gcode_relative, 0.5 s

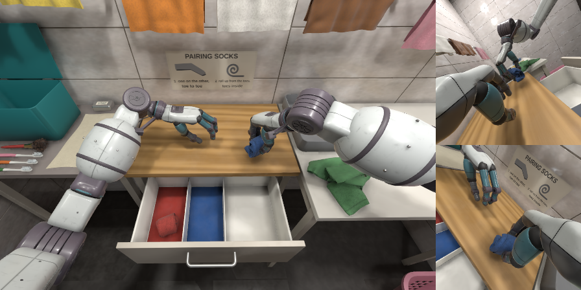R 664 -144 903, 0 0 -100, 91 41 0, 18, tips 22 36 153, 30 74 155, 6 74 154. L 708 47 899, 0 -50 -87, 0 87 -50, 36, tips 21 -30 153, 30 -86 154, 6 -86 154. Base. Head 0 48. Camera 208 0 1409, 67 0 -74, 0 -100 0

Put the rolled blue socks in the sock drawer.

T1 G91 G1 X-29.4 Y34.4 Z1.6 A-1.0 B1.3 C-2.3 S15.2
T2 G91 G1 X0.0 Y0.0 Z0.0 A0.0 B0.0 C0.0 S36.1
